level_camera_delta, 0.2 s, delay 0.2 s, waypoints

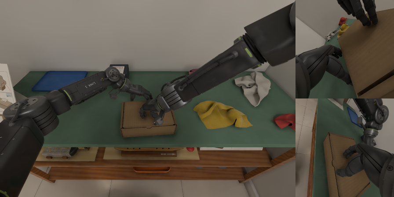R 11 452 318, 6 100 -4, -76 7 64, 48, tips 14 13 105, 19 75 106, 5 71 105, -8 34 52, -18 33 47. L -33 501 458, 18 98 1, -98 18 -5, 81, tips 12 11 103, 19 -92 103, 3 -89 105, -10 -90 102, -24 -87 86. Base. Head 0 46. Camera 548, 0 72 70, 100 0 0

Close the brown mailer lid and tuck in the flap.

R500506498497500496520t499487499i501504499m500508500r500499502l500500502 L500500500t502500500i499502501m500500500l500499500 B500500500
